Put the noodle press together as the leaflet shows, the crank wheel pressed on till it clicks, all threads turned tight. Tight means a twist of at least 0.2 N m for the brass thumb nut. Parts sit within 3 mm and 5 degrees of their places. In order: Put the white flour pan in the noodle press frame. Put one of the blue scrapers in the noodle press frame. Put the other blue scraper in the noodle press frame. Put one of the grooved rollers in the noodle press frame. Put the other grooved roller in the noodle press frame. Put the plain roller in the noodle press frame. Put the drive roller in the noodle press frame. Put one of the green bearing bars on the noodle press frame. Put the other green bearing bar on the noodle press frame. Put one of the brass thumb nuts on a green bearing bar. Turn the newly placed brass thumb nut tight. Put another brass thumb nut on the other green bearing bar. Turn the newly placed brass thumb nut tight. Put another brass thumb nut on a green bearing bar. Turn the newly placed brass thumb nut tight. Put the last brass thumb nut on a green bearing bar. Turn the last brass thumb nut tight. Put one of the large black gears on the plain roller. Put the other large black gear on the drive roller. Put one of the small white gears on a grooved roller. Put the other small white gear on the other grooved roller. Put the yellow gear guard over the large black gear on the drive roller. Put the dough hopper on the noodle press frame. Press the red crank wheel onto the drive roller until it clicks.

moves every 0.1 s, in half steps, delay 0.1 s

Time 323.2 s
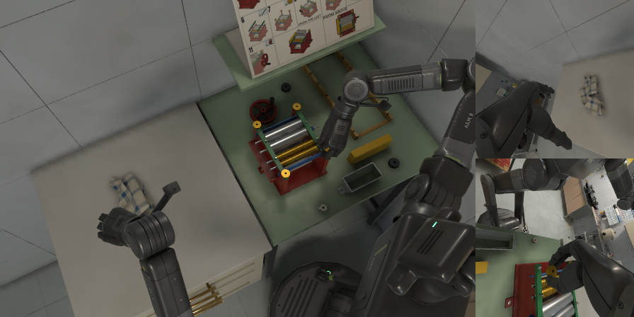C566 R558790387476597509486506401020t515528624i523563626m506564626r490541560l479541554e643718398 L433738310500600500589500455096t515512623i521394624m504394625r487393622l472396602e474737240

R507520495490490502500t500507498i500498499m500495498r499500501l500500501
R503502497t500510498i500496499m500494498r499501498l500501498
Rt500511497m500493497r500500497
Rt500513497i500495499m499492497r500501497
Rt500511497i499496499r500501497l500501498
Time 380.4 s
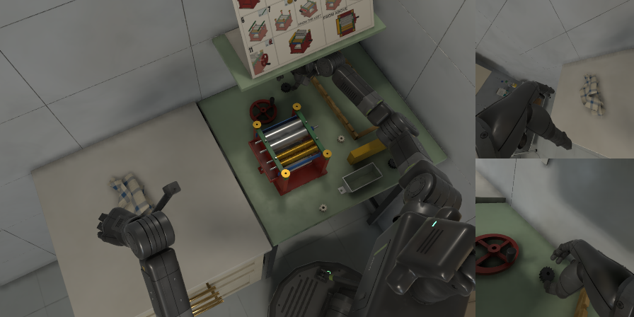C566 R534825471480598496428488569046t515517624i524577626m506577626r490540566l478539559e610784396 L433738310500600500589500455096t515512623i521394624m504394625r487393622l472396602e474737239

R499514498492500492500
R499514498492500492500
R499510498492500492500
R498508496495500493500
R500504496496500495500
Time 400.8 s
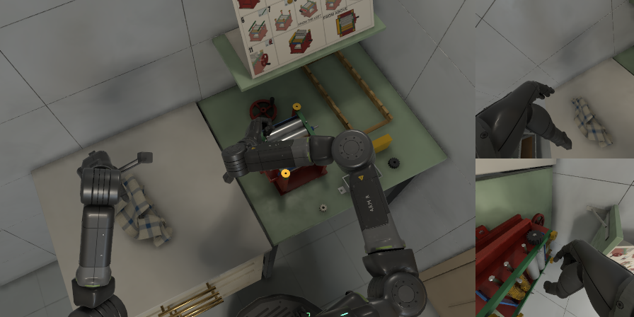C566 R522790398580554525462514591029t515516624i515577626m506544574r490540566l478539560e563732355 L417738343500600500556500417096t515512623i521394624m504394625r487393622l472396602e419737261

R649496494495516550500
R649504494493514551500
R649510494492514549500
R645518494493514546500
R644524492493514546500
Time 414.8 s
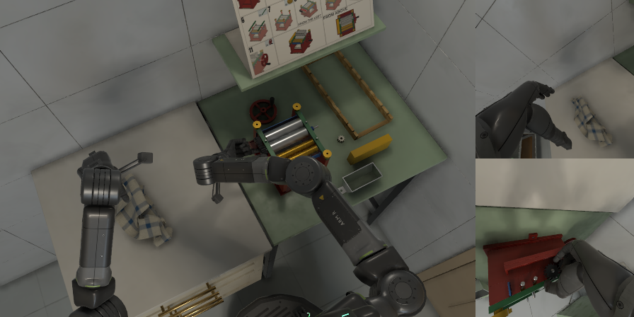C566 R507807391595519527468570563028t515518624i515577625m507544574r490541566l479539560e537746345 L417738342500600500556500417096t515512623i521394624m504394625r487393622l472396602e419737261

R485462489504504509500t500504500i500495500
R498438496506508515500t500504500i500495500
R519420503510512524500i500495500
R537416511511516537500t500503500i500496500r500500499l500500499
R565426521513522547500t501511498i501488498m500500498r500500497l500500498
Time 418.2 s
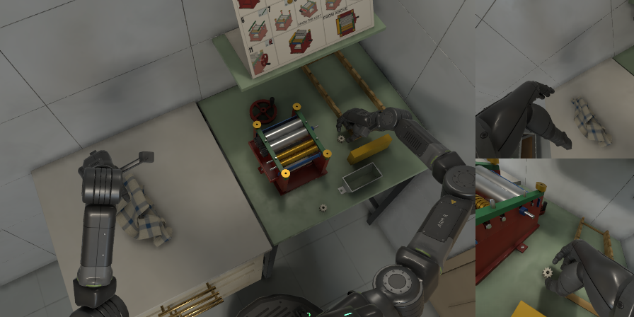C566 R580825417478597485446501584020t515522624i516571625m507544574r490541566l479539560e630749337 L417738343500600500556500417096t515512623i521394624m504394625r487393622l472396602e419737261

hold
hold
R500504496
R500512494502500499500
R497516493
R495516493
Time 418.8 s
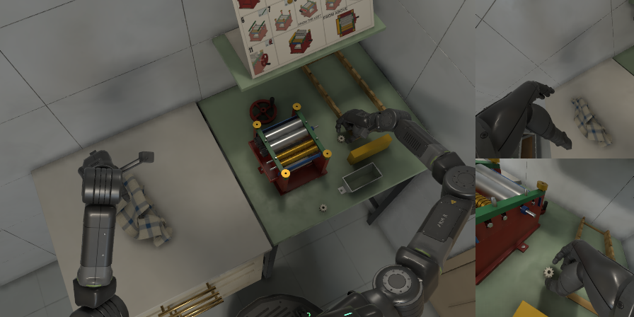C566 R580826416479597486446500584020t515522624i516571625m507544574r490541566l479539560e630750337 L417738343500600500556500417096t515512623i521394624m504394625r487393622l472396602e419737261

R496516495
R497516497
R498510496
hold
hold
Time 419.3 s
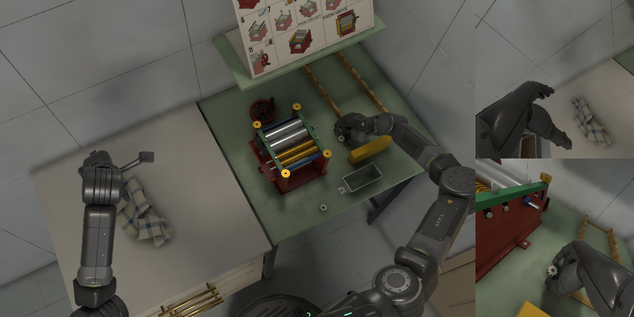C566 R579830416479597486446500584020t515522624i516571625m507544574r490541566l479539560e629751337 L417738343500600500556500417096t515512623i521394624m504394625r487393622l472396602e419737261

hold
Rt500505500i499496500
hold
Rt500505500i500496500
Rt500504500i500496500
Rt500504500i500496500
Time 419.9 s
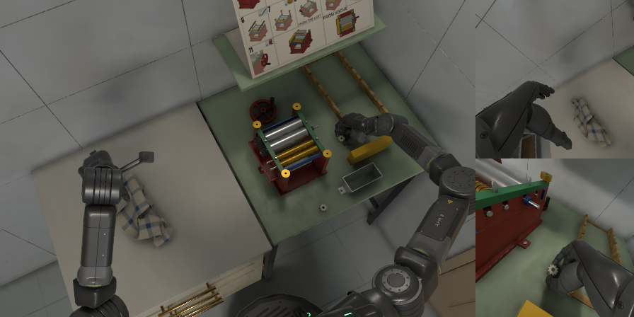C566 R579830416479597486446500584014t515527624i515567625m507544574r490541566l479539560e629751337 L417738343500600500556500417096t515512623i521394624m504394625r487393622l472396602e419737261

Rt500504500i500496500
Rt500500499i500499500
Rt501509497i502490497m500500498r500500498l500500499
Rt501518494i503481493m500500497r500500497l501500497
Rt502524492i504476491m500500497
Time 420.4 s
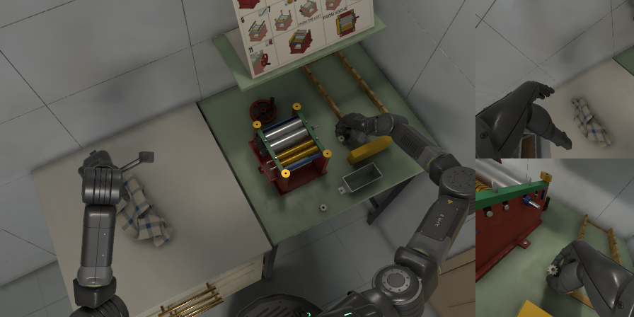C566 R579830416479597486446500584010t515530624i515564625m507544574r490541566l479539560e629751337 L417738343500600500556500417096t515512623i521394624m504394625r487393622l472396602e419737261

R498492496m500500497r500500497l501501497
R498482496t503524491m500500497r500500497
R499478498m500500497r500500497l500500498
Rm500500497r500500497l500500498
hold
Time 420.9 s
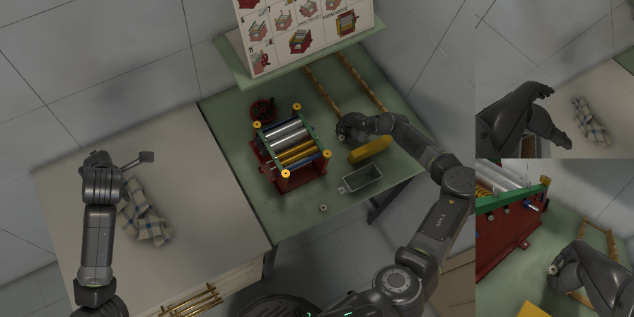C566 R579828416479597486446500584008t515531624i515563625m507544569r490541561l479540555e630750337 L417738343500600500556500417096t515512623i521394624m504394625r487393622l472396602e419737261

Rt502523492i504477491m500500497r500501497l500501498
hold
R498496496m500500497r500501498l500501498
hold
Rm500501498r499501498
hold
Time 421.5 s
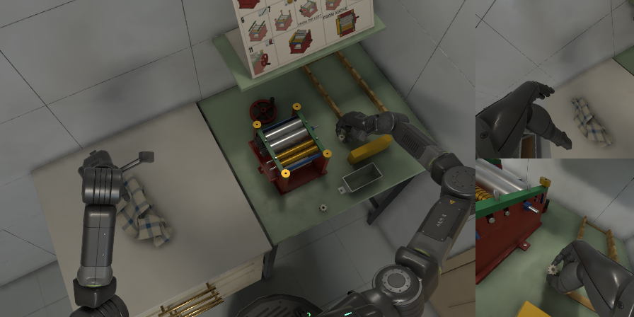C566 R579828415479597486446500584008t515531624i515563625m507544564r490542557l478541552e630750337 L417738343500600500556500417096t515512623i521394624m504394625r487393622l472396602e419737261

R499492498
R494468496502502495500
R485438491503500486500
R469406483503500475500
R455386475503498466500
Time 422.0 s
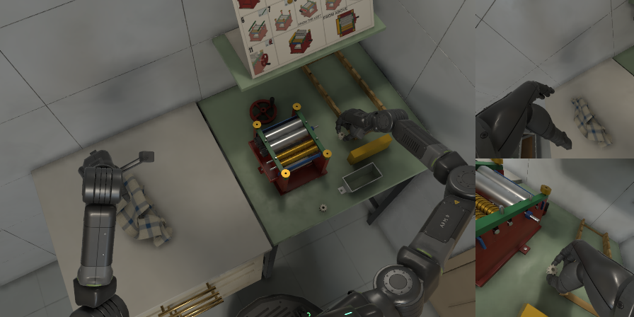C566 R578821415484598487446502584008t515531624i515563625m507545563r490542556l478541551e631748336 L418738343500600500556500417096t515512623i521394624m504394625r487393622l472396602e419737261

R437378468504498457500
R421384462503498451500
R405394455504496446500e437472552
R397404452506494441500e412466565
R391420448504490438500e383464568
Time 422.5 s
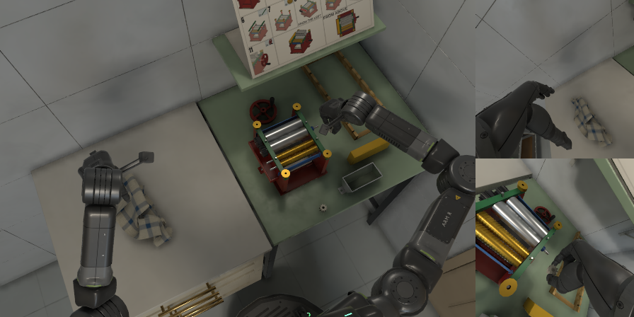C566 R559791406527596491449522583008t515531624i515563625m507545563r490542556l478541551e622738343 L417738343500600500556500417096t515512623i521394624m504394625r487393622l472396602e419737261

R388438445503486436500e361464567
R389460442502484436500
R387480441502480436500
R386506439500478437500
R383530438499476440500e321502512
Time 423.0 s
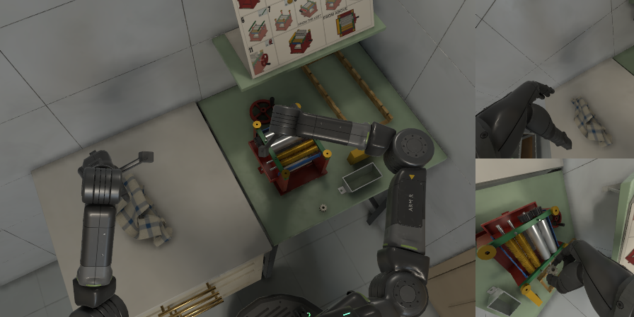C566 R536782394569572500455543578008t515531624i515563625m507545563r490542556l478541551e594732355 L417738343500600500556500417096t515512623i521394624m504394625r487393622l472396602e419737261

R388554439498474444500e322512494
R393570441498474449500e328520477
R409582447498474453500e346536465
R426584457498474460500e372552458
R455578471496474465500e411556464
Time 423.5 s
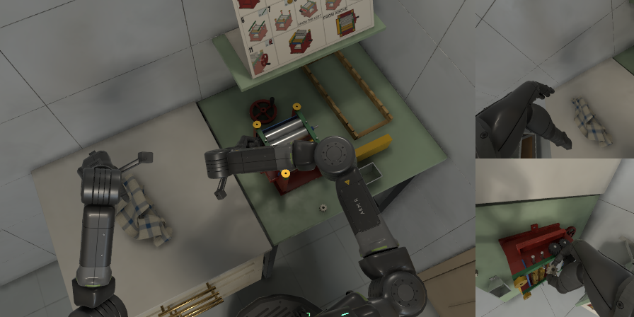C566 R511796382592535516464563569008t515531624i515563625m507545563r490542556l478541551e552736352 L417738343500600500556500417096t515512623i521394624m504394625r487393622l472396602e419737261

R483562485497478473500e443546474
R500538496498486484500e475528487
R504516498e493508494
Re497502499
hold
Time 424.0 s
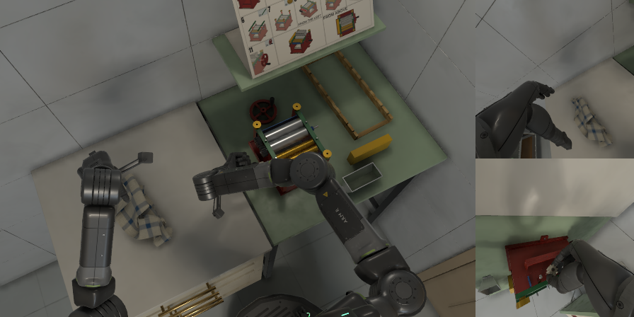C566 R507806379594519528467571563008t515531624i515563625m507545563r490542556l478541551e539745347 L417738343500600500556500417096t515512623i521394624m504394625r487393622l472396602e419737261

hold
hold
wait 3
R504498500
hold
R504498500
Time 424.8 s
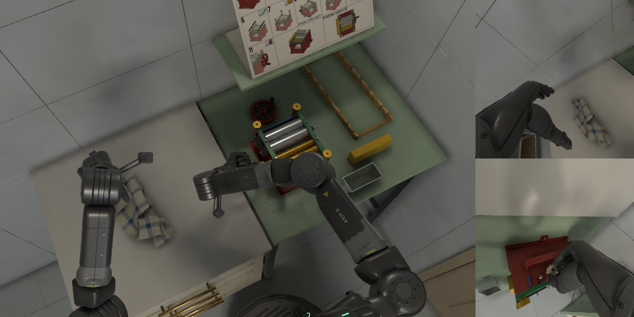C566 R507807380594520528467570563008t515531624i515563625m507545563r490542556l478541551e540745347 L417738343500600500556500417096t515512623i521394624m504394625r487393622l472396602e419737261

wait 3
R504498498500498500500
R504498498501496497500
R506498500
R509498501
R512498504
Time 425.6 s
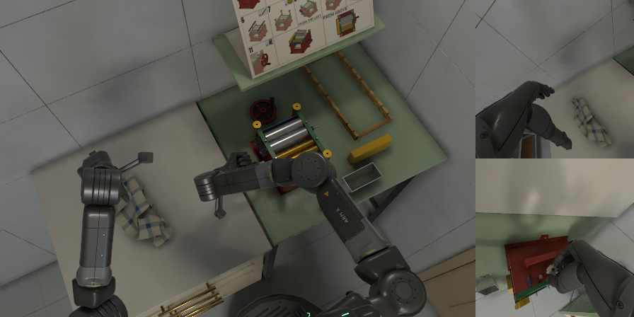C566 R508807380594518530466571562008t515531624i515563625m507545563r490542556l478541551e540744347 L417738343500600500556500417096t515512623i521394624m504394625r487393622l472396602e419737261

R510498504
R510498502
R509498501
R507498501
hold
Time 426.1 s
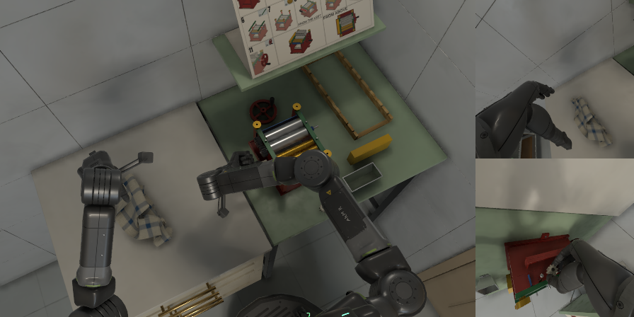C566 R510807381594518530466571562008t515531624i515563625m507545563r490542556l478541551e542744348 L417738343500600500556500417096t515512623i521394624m504394625r487393622l472396602e419737261

hold
hold
hold
R509498501
R514498503
R518496506
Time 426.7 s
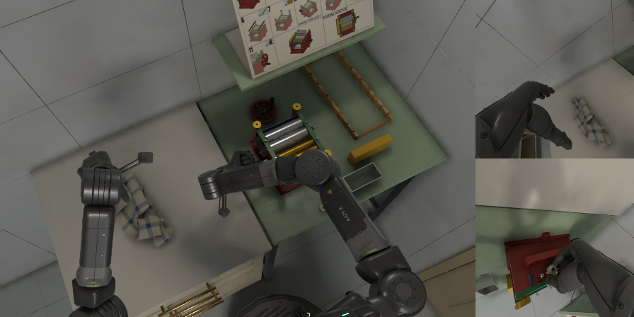C566 R511807381594518530467571562008t515531624i515563625m507545563r490542556l478541551e542744348 L417738343500600500556500417096t515512623i521394624m504394625r487393622l472396602e419737261

R516496506
hold
hold
R502498499
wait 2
Rt502512496i502488496
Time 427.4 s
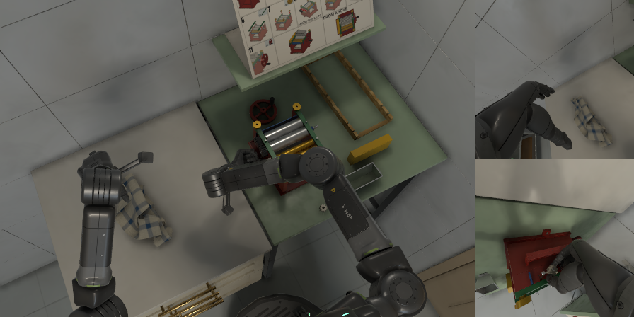C566 R513806383594518530466571562008t515531624i515563625m507545563r490542556l478541551e545744350 L417738343500600500556500417096t515512623i521394624m504394625r487393622l472396602e419737261

Rt501500500i500499500
Rt500499500i500501500
Rt499499500i500501500
Rt499499500i500502500
Rt500498500i500502500
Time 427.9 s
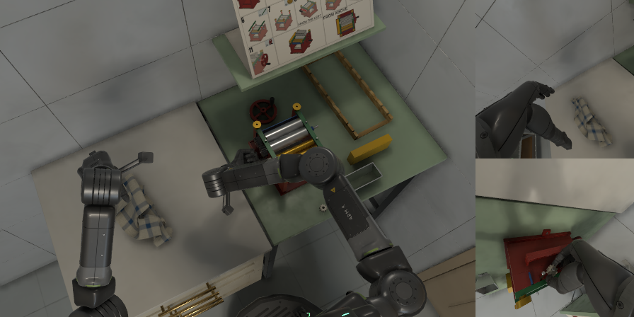C566 R513806383594518530466571562011t515529624i515565625m507545563r490542556l478541551e545744350 L417738343500600500556500417096t515512623i521394624m504394625r487393622l472396602e419737261

Rt500495500i500504500m500499504r500500503l500499502
Rm500499506r500499504l500498505
Ri500502500m499500506r500498507
Rm499500506
R498498496m500499505r500500503l501500502
